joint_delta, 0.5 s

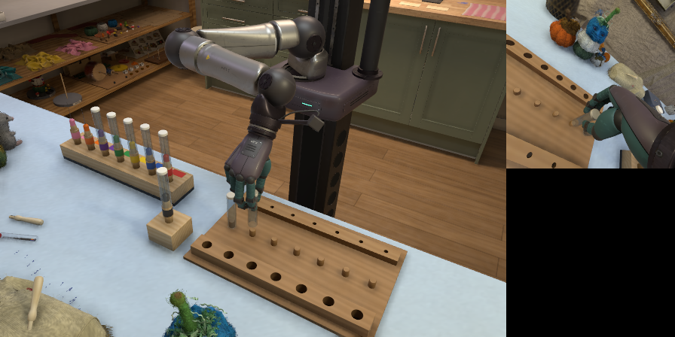R joints 27 88 94 106 -122 81 72, 549 219 106, 0 0 -100, 99 16 0, 12, tips 15 33 124, 24 59 125, 6 60 125, -10 40 63, -21 39 56. Torso joints 764. Base. Camera 1062 639 666, -63 -52 -58, -64 77 1

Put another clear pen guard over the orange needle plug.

R564419632477633559394488t502518493i498490497m500490496r500500495l500500497 B500500500
